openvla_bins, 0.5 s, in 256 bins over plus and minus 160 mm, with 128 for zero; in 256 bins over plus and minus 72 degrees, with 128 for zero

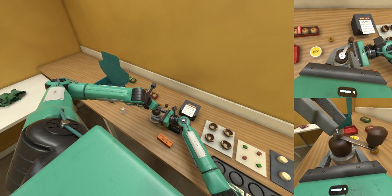R 61 113 785, -79 -21 57, 57 -57 58, 73. L 66 49 719, 52 28 81, 60 56 -58, 41. Base. Head 37 44. Camera 689, 0 -71 -70

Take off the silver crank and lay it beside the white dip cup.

128 128 128 128 128 128 151 127 134 135 128 127 128 43 128 128 128 128 128
